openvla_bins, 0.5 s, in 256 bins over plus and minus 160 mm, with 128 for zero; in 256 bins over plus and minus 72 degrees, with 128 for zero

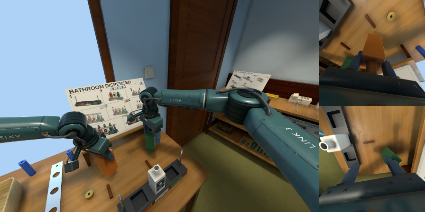R -37 145 513, 1 89 46, -65 -34 68, 78. L -227 208 443, 8 74 67, -96 -12 25, 52. Base. Camera 546, 0 -89 -46

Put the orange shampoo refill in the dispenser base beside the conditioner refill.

123 110 149 128 160 145 180 148 132 116 128 161 145 97 128 128 128
